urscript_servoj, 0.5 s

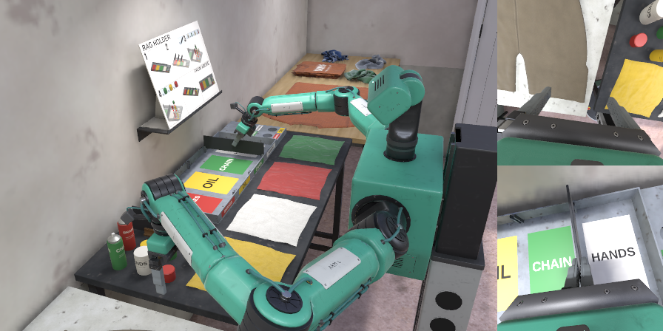R joints 96 60 -105 69 -88 52 -171, 758 -556 75, 50 1 -87, 1 -100 0, 4. L joints 132 71 -117 109 106 -98 36, 495 424 229, 0 0 -100, 0 -100 0, 110. Torso joints 550. Base. Camera 29 1098 922, 33 -82 -47, -93 -36 -3
servoj([1.6766, 1.0497, -1.8328, 1.2016, -1.5365, 0.9132, -2.9789]) # right
rq_move(245) # right
servoj([2.2966, 1.2461, -2.0343, 1.9058, 1.8524, -1.7155, 0.6277]) # left
rq_move(0) # left
set_torso([0.550])
set_base([0.000, 0.000, 0.0000])

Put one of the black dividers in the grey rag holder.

servoj([1.6671, 1.0489, -1.8334, 1.2030, -1.5404, 0.9023, -2.9769]) # right
rq_move(251) # right
set_base([0.000, 0.000, 0.0002])
